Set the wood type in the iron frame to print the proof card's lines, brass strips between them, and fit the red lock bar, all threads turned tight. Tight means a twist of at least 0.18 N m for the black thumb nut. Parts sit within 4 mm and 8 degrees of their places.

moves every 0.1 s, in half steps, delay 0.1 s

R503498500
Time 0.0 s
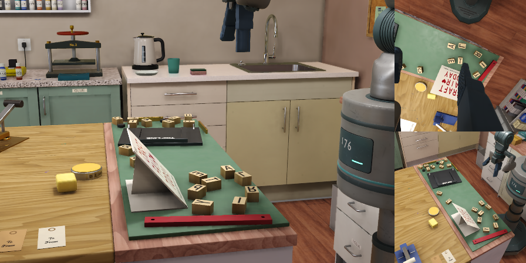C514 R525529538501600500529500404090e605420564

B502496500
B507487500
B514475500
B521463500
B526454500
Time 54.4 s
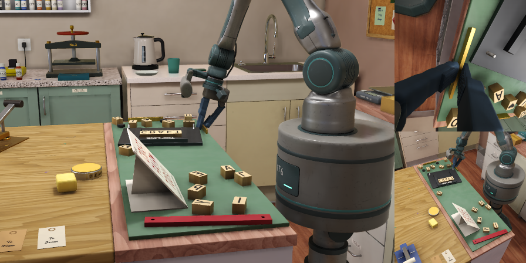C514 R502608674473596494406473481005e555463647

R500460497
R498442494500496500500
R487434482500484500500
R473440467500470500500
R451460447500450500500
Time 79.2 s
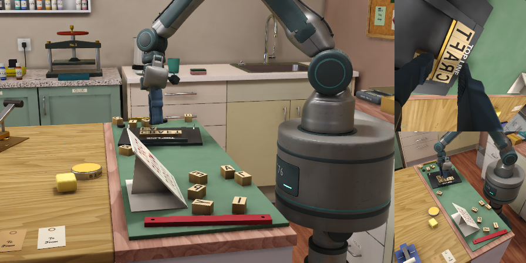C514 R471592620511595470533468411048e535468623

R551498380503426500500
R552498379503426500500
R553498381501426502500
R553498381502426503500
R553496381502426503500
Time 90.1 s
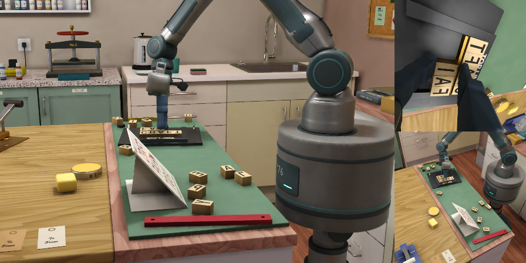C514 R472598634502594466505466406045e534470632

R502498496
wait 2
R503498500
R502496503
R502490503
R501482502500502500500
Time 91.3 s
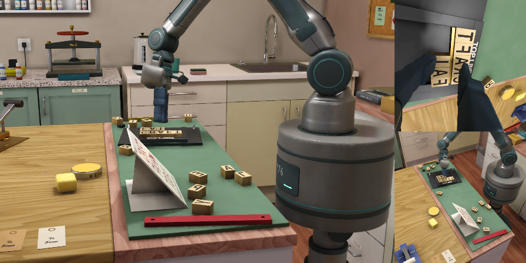C514 R467592629492595469475468409048e539465628

R458496447506598498500
R459496448503594498500
R463496453503586498500
R466496458502580496500
R469496458502576496500
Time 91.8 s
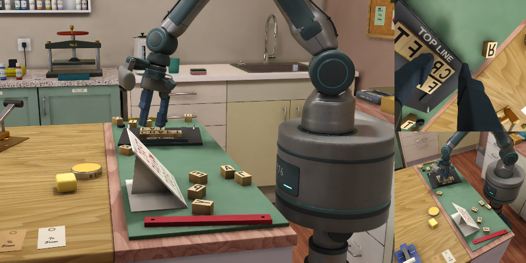C514 R456592617477596488415474455048e540463616

R470498460502574496500
R467498459500574497500
R466502458499578496500
R466504458499582496500
R466510458499580496500
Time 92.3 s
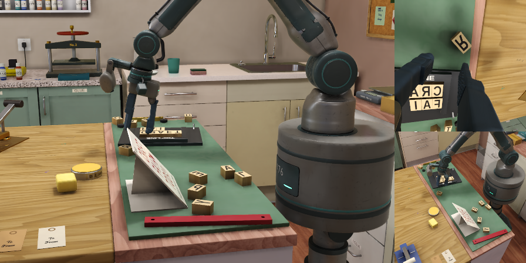C514 R447593606479598505405479521048e533468606

R471520461498572497500
R479522471498554497500
R491514484499530498500
R498504494498512501500
hold
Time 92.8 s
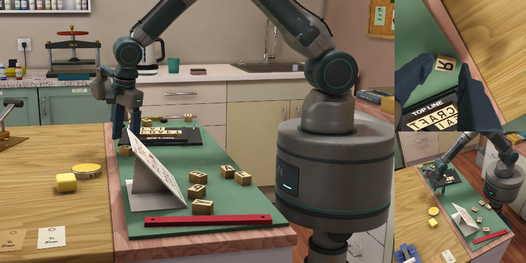C514 R442597599485598511421481558048e526474601

R503498500
R503498500500500500500
hold
R502500499
R503502498
R503506498
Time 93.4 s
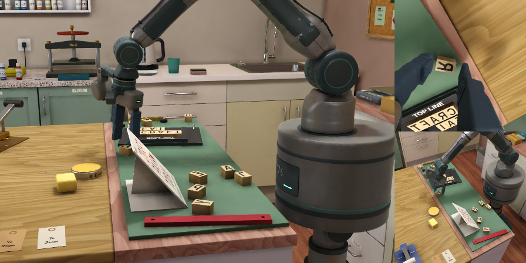C514 R442598599485598511421481558048e526474601

R503512498500498500500
R503518498
R502520499
R502516499
R503508500
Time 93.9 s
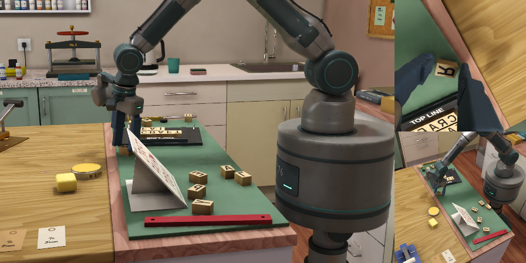C514 R442603599485598511420481558048e524476601

R503504500
hold
R502498499
R502496499500500500486
hold
hold
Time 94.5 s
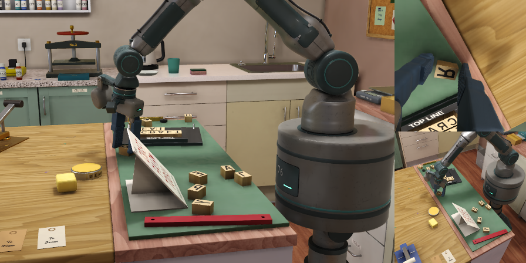C514 R442603599485598511420481558047e523477601

hold
hold
hold
R503490500500500500494
R503478500
R506456501501498502500
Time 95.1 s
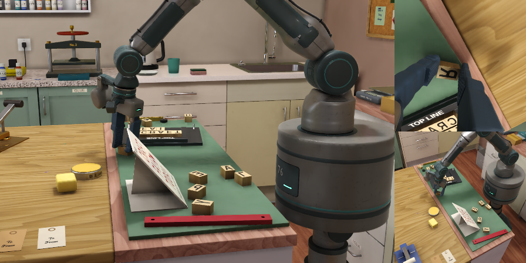C514 R442602599485598511420481558038e524476601

R507438502501494502500
R514434512500480500500
R526442525499460498500
R539464539500438500500
R549482549500422500500
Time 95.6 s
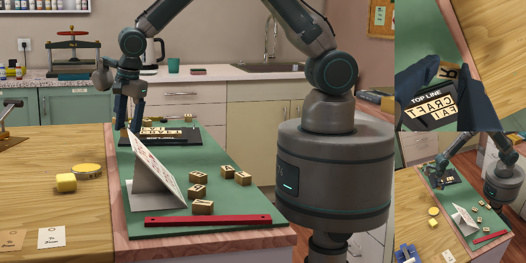C514 R445588603482598507410481539038e535466605

R554494552502412499500
R553496555502410499500
R555498554500410500500
R554498552500410500500
R555498554502408499500
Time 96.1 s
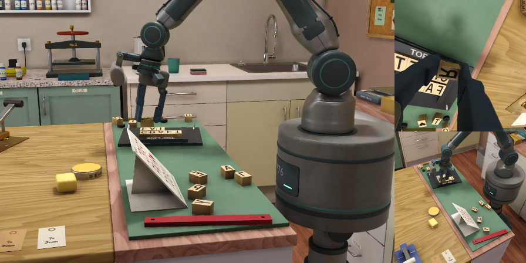C514 R459587617482598492409480462038e543461616

R557498557502404499500
R561502559502400499500
R561508559502400499500
R555514554502408499500
R544520542502426499500
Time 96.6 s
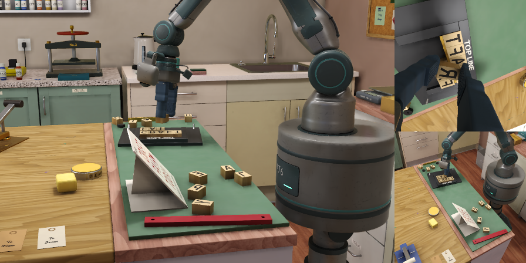C514 R474589633494598481472480406038e545461625

R531520529502448499500
R519514516502470499500
R509506506500486500500
hold
R504498499
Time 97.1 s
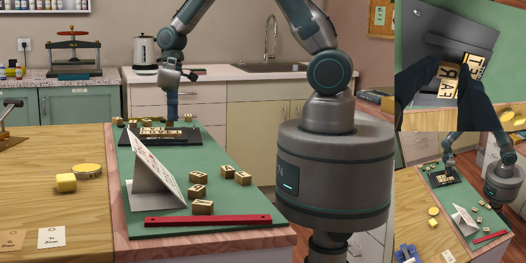C514 R480593638501598480505480402038e543463628

hold
hold
R502502499
R504508499
R504518499
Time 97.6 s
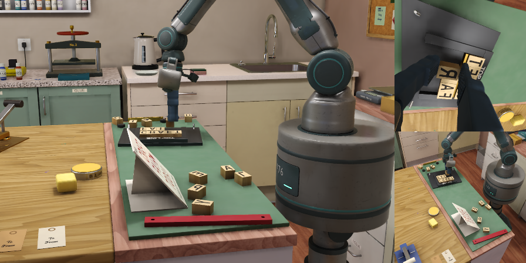C514 R480594639501598480505480402038e543463629

R502524499
R497526500
R496522498
R495512496501500502500
R493502498
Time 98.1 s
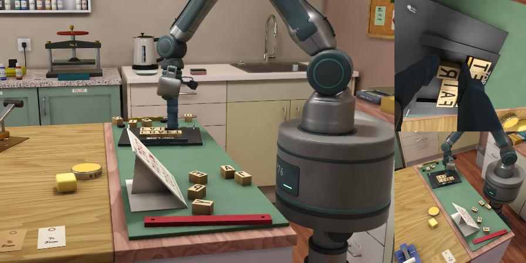C514 R479600638501598480505480402038e539466630

hold
R500500500500500500510
R500500500500500500506
hold
hold
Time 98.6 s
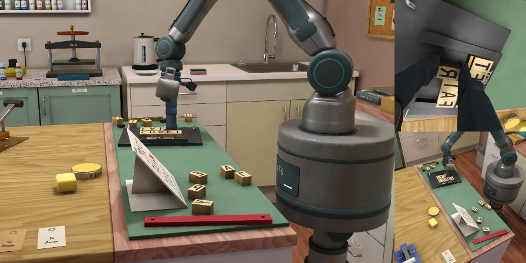C514 R478600639501598481505481402048e538467630

R503496498
hold
R503496498498500501500
R502492499490500500500
R502486499479500498500
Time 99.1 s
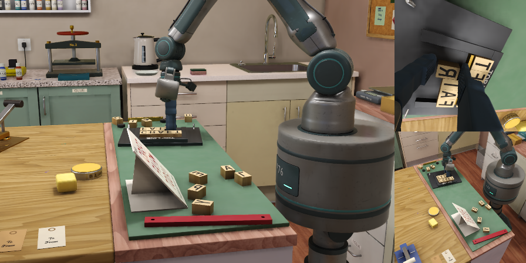C514 R478600638501598479505479402044e538467631

R500486497477500499500
R501490492483500500500
R503492480
R504496475
R503496478
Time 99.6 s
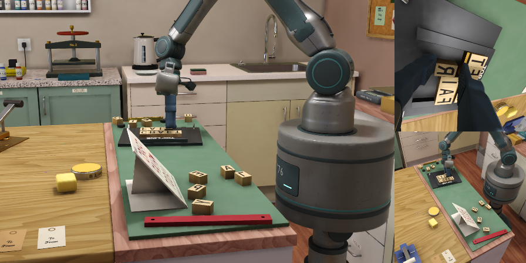C514 R478598636502594466505466406044e538468633

R502498486
hold
R502498496
hold
hold
R503498500
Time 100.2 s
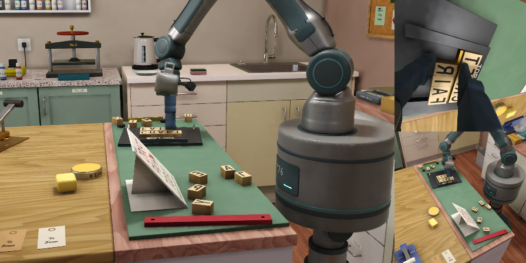C514 R478598634502594466505466406045e538467632

R502496503
R502490503
R503484500
R501474502500506500500
R499468508500514500504
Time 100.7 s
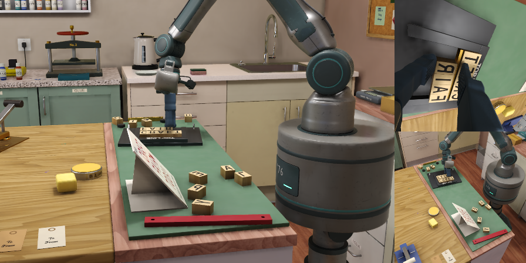C514 R478595634501594466504466406044e539466632

R489472523500532500500
R481484539503554500500
R474494552504574499500
R469496563506590498500
R466496568506598498500
